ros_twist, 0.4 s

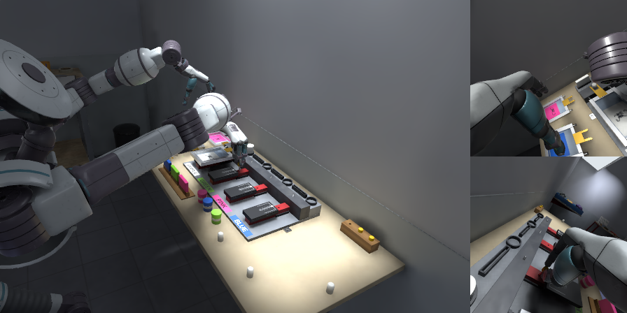R 854 107 949, 2 -15 -99, -2 -99 15, 3, tips 22 41 154, 25 72 155, 9 55 78. L 823 433 1124, 1 0 -100, -100 0 -1, 119, tips 22 14 152, 30 -130 154, 6 -130 154. Base. Camera 189 -933 1616, 47 75 -46, 86 -51 4

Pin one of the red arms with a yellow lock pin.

right_twist: {linear: {x: 0.000, y: -0.001, z: -0.024}, angular: {x: 0.00, y: 0.00, z: 0.00}}
right_gripper: {position: 0.000}
right_thumb: {thumb_x: 0.000, thumb_y: 0.000, thumb_z: 0.000}
right_index: {index_x: 0.000, index_y: 0.000, index_z: 0.000}
right_middle: {middle_x: 0.000, middle_y: 0.000, middle_z: 0.000}
left_twist: {linear: {x: 0.000, y: 0.000, z: 0.000}, angular: {x: 0.00, y: 0.00, z: 0.00}}
left_gripper: {position: 0.119}
left_thumb: {thumb_x: 0.000, thumb_y: 0.000, thumb_z: 0.000}
left_index: {index_x: 0.000, index_y: 0.000, index_z: 0.000}
left_middle: {middle_x: 0.000, middle_y: 0.000, middle_z: 0.000}
cmd_vel: {linear: {x: 0.000, y: 0.000}, angular: {z: 0.000}}
